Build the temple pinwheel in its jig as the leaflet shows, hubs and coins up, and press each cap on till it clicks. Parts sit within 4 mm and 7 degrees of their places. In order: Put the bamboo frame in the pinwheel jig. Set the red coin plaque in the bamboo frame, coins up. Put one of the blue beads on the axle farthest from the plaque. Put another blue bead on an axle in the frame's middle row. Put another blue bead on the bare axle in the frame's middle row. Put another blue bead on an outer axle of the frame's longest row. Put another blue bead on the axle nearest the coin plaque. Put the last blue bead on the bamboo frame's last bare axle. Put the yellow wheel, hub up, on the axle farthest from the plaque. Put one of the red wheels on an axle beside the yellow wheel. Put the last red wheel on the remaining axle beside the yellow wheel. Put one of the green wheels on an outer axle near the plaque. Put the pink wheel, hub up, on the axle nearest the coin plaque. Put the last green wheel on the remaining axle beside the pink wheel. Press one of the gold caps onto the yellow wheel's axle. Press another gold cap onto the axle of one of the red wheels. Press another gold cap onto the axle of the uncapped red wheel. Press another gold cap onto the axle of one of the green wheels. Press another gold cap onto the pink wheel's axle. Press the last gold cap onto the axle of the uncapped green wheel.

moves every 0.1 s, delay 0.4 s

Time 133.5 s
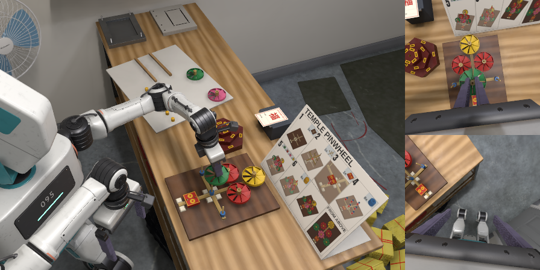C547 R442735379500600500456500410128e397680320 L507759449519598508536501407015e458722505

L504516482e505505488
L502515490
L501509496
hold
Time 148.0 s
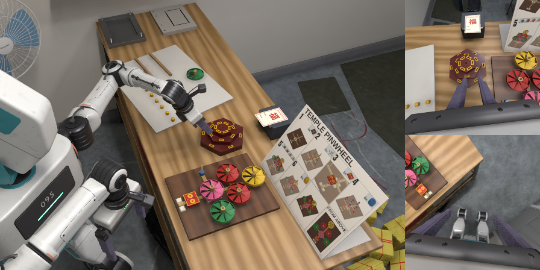C547 R442735379500600500456500410128e397680320 L497762509543587524549500413033e411720537

L494500556502496498500
L494501555502496498500
L494501555502496497500
L494500556502496497500
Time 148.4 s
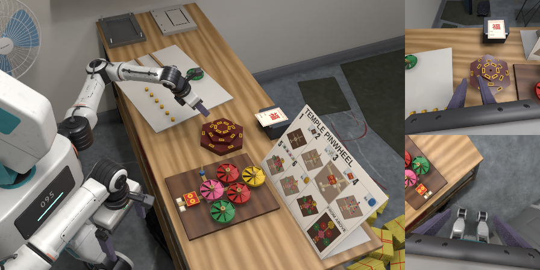C547 R442735379500600500456500410128e397681320 L495762533543585529554501416033e397721539

L494500556502496498500e496503500
Re501502501 L494500555502495498500e499504500
L495499555503495497500e502503500
L494499555503496497500e506502501
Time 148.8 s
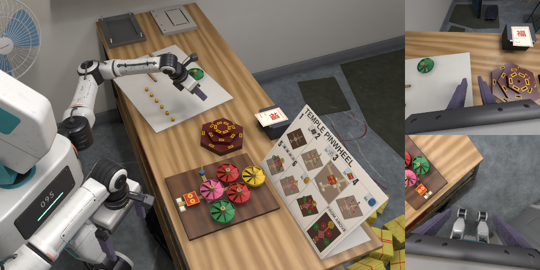C547 R442735379500600500456500410128e397681320 L492763558544583533559501419033e389722539

L494501555502496498500
L495502555503494497500
L495503554503493496500
L495508550503495497500
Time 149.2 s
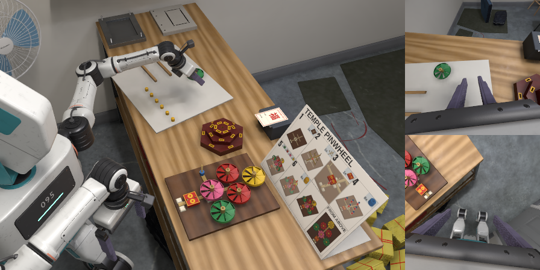C547 R442735379500600500456500410128e398681320 L490762582545581538564501423033e389723539

L497514543502497498500
L498522535
L498528528
L500526516
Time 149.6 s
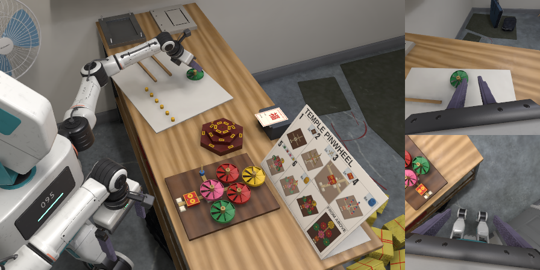C547 R442735379500600500456500410128e397681320 L487764607545578544570500429033e394723539

L501520506
L501510501
L501503500
hold
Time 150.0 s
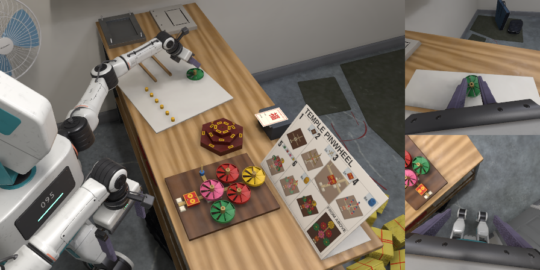C547 R442735379500600500456500410128e397681320 L485773623545577546572500430033e403726539

hold
hold
hold
L500504499
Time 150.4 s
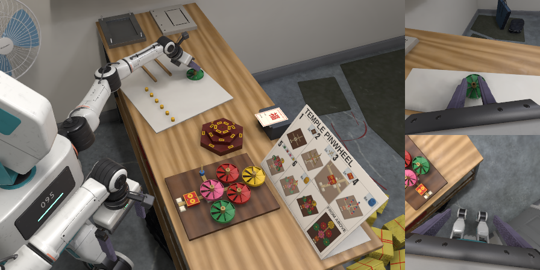C547 R442735379500600500456500410128e397681320 L486778625545576546572500430033e404727538

L500509498
L500511499
L500510499
L500506499
hold
L500500500
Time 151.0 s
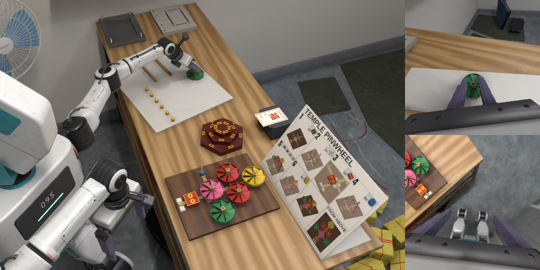C547 R442735379500600500456500410128e397681320 L486780624545577546572500431033e404728538

L500500500500500500467
hold
hold
hold
hold
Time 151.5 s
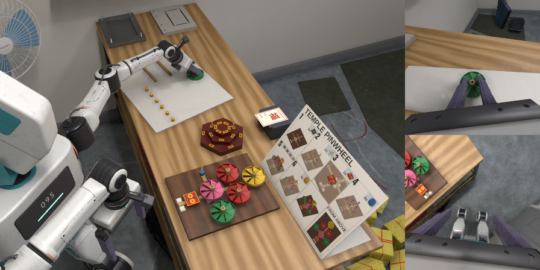C547 R442735379500600500456500410128e397681320 L486783624545577546572500431033e404729538

hold
hold
hold
L500492500
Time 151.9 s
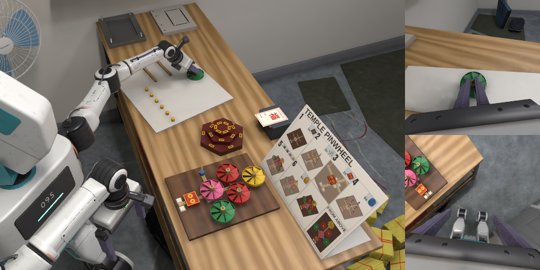C547 R442735379500600500456500410128e397681320 L486783624545577546572500431014e404729538

L500481500
L500466498
L501455493
L501455480
L502462467500501500500
L503476455500504500500
L504489447500506500500e471503499
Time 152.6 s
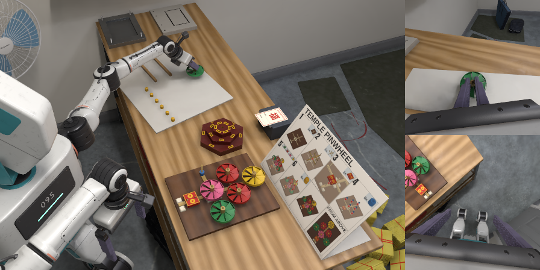C547 R442735379500600500456500410128e397681320 L486775624545577546572500430014e403726539

L504497443499506500500e472506498
L504501442499506500500e478504498
L503502442499505501500
L503502442498505500500
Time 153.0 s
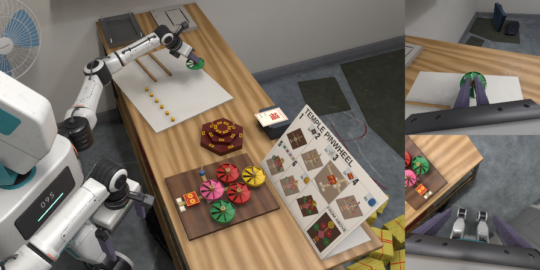C547 R442735379500600500456500410128e397681320 L486758610546576546570500429014e394722539

L503502442498505500500
L504502442499505501500
L504502442499505501500e499502500
L504502442499506500500e501504500
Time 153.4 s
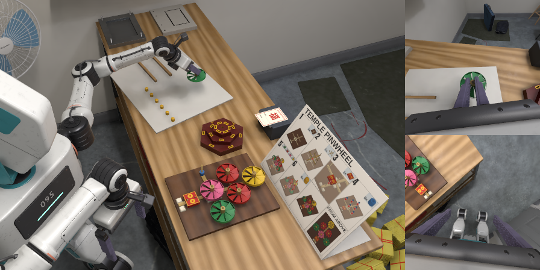C547 R442735379500600500456500410128e398681320 L488757586549576543564501424014e384723539

L504501442499506500500e505501501
L504501441499505500500e512498501
L504502441499505501500
L504501442499505501500
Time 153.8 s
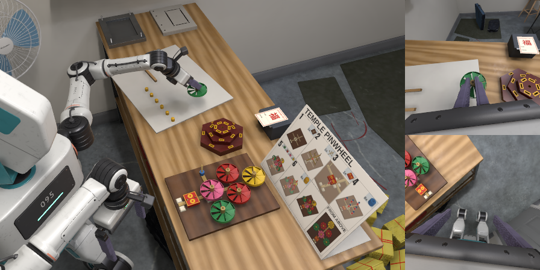C547 R442735379500600500456500410128e398681320 L489757561552576539559501419014e381723538

L504501443499505500500
L504500443499505500500
L503500443500505500500e537499501
L504501443500505500500e543500497
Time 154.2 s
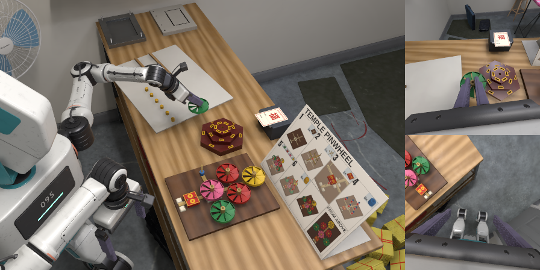C547 R442735379500600500456500410128e398681320 L490757536555576534553500415014e385722539

L504500443499505500500e548499494
L503500444499505501500
L503501446500506501500
L503503450500506500500
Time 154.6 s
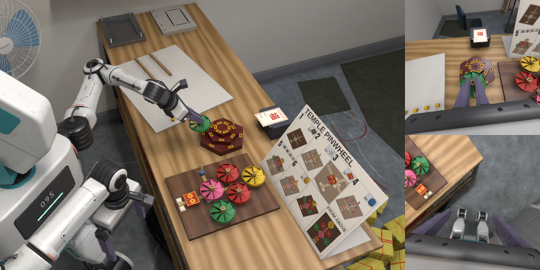C547 R442735379500600500456500410128e398681320 L492758511557576530546500411014e398721539

L503507458500504500500
L503512467
L502516479499501500500
L500515489
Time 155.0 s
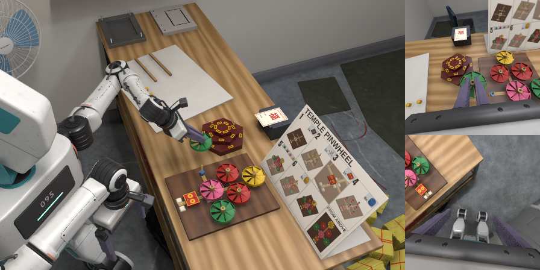C547 R442735379500600500456500410128e398681320 L493758486559577526539500408014e420720535

L499510496
hold
hold
hold
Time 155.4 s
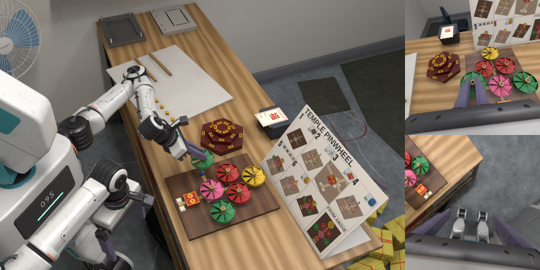C547 R442735379500600500456500410128e398681320 L494763472560577524536500407014e434720528

L500502500
L500506500501500500500
L500508500
L500509500
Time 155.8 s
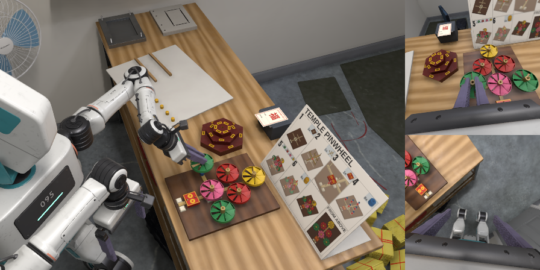C547 R442735379500600500456500410128e398681320 L494765471560577523536500407014e434720528

L500515500
L500520500
L500519500
L500514500500500500516
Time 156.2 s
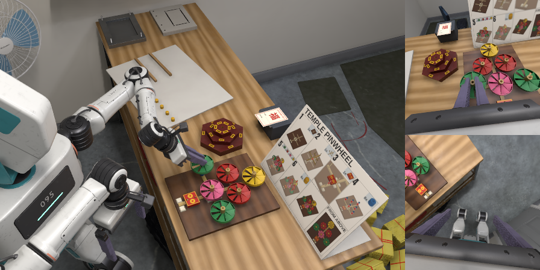C547 R442735379500600500456500410128e398681320 L494768471560576523536500407014e435720527

L499508500
hold
hold
L500501500
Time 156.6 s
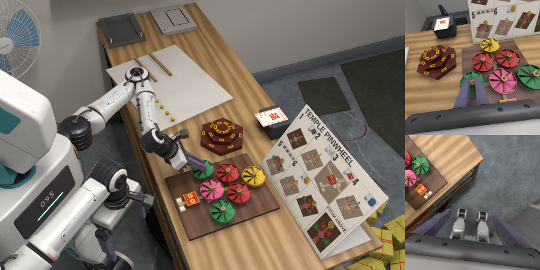C547 R442735379500600500456500410128e398681320 L494775471560576524536501407014e435721528

hold
hold
hold
L500491500
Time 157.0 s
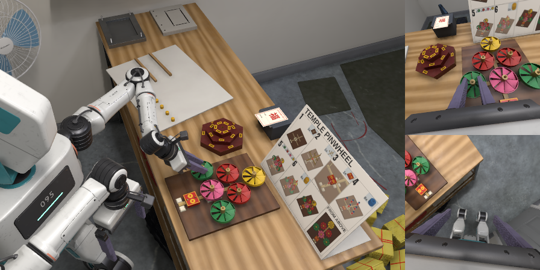C547 R442735379500600500456500410128e398681320 L494776471560576524536501407030e435722527

L500481500
L500469501
L499463505500500501500
L497474513499500503500
L495489523498500505500
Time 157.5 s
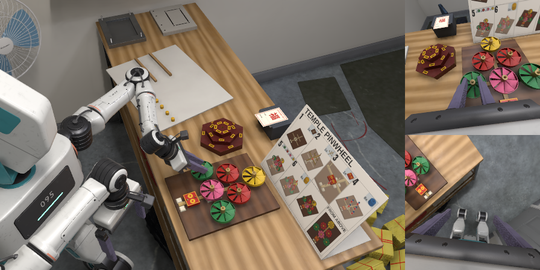C547 R442735379500600500456500410128e398681320 L494775471560576524536501407030e435721528

L491499536497500507500e457500521
L487503547496500508500e445503521
L484503552496500508500
L481503552496500509500
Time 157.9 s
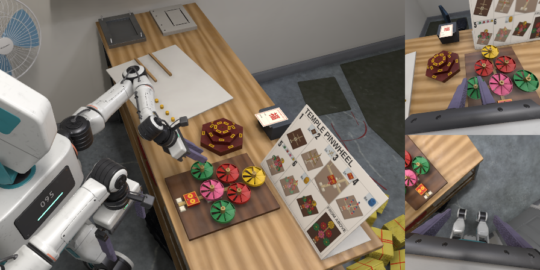C547 R442735379500600500456500410128e398681320 L493762473558578523536501407030e432720529

L478504552496500511500
L477504551496500513500e465505502
L476503550495500514500
L474503550495499514500
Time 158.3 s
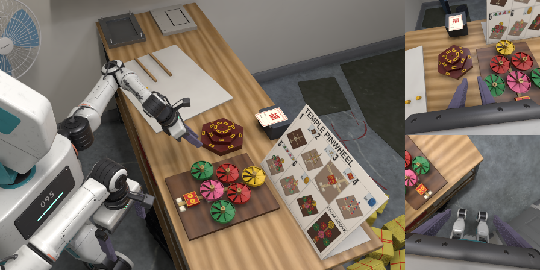C547 R442735379500600500456500410128e398681320 L488762492549585518535500407030e410720538

L472503550496499513500
L473504548496500513500e488499499
L475509543496500513500e495498501
L478515537496500512500e496486499
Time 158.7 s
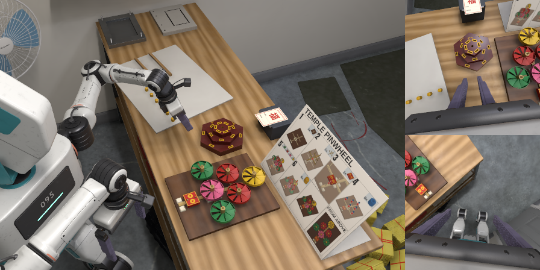C547 R442735379500600500456500410128e397681320 L478764515533594512535499406030e392722539

L483525529498500508500
L489532521
L495530512
L498522505
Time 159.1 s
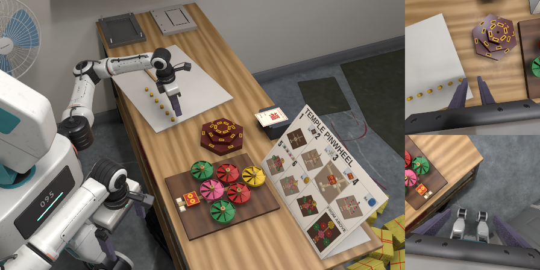C547 R442735379500600500456500410128e398681320 L467766535514599504536499407030e386721539

L500512501
hold
hold
hold
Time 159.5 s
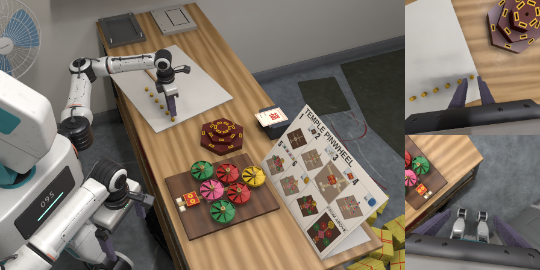C547 R442735379500600500456500410128e397681320 L461778545506600502536500407030e383719539

L500503499
L500507499
L500512500
L500515500
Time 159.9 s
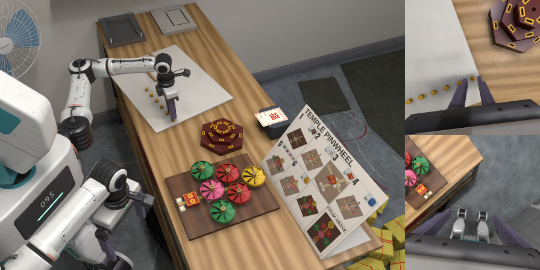C547 R442735379500600500456500410128e398681320 L461781545507600503536500407030e382719539

L500514500
L500509500
L500504500
hold
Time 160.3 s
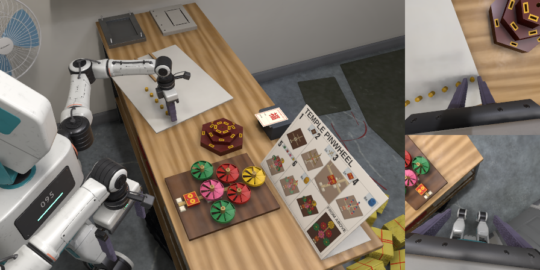C547 R442735379500600500456500410128e398681320 L461785545507600503536500407030e382719538

hold
L500500500500500500470
hold
L500501500
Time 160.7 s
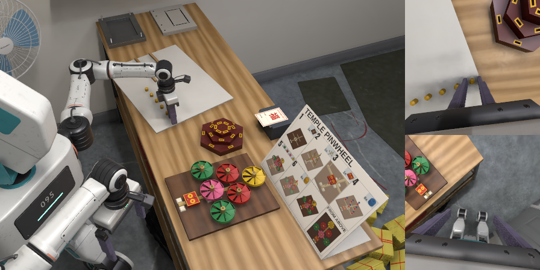C547 R442735379500600500456500410128e398681320 L461788545507600503536500407030e382720539

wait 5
L500492500
L500481500
L501466499e502497500
L504455496e507498501
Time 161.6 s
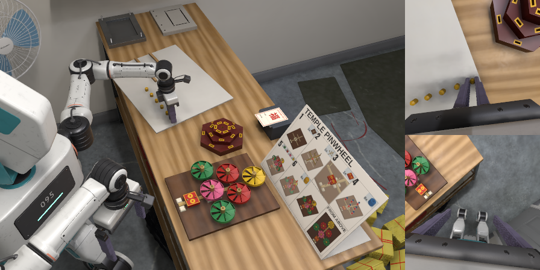C547 R442735379500600500456500410128e398681320 L461789545507600503536500407015e382720538

L513454487
L523461477e528486502
L531475468e534485501
L536488462
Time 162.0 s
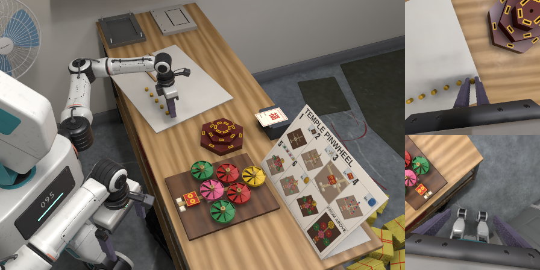C547 R442735379500600500456500410128e397681320 L462778545507600503536500407015e382719538

L539497460
L539500460
L539500459
L539500459
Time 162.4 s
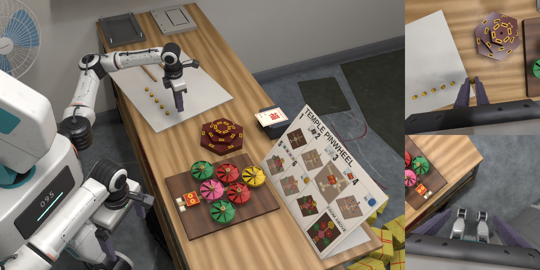C547 R442735379500600500456500410128e398681320 L472763534506600503536500407015e393714539

L539500460
L539500460
L538500460
L538500460
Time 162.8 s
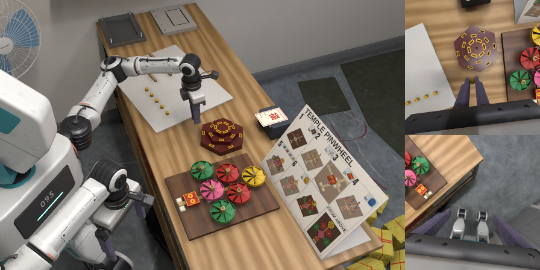C547 R442735379500600500456500410128e398681320 L489763516506600503536500407015e413715537

L539499460
L539500460e541504465
L539500460e538499462
L538500461
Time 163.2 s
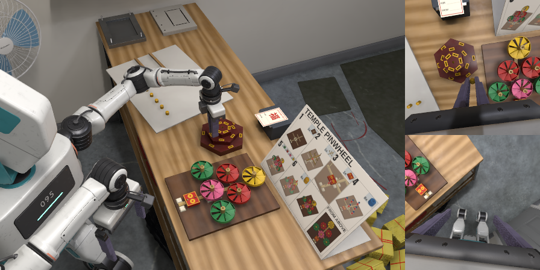C547 R442735379500600500456500410128e398681320 L506763498506600502536500407015e435720527

L537501463
L535502465
L529506471
L523512478
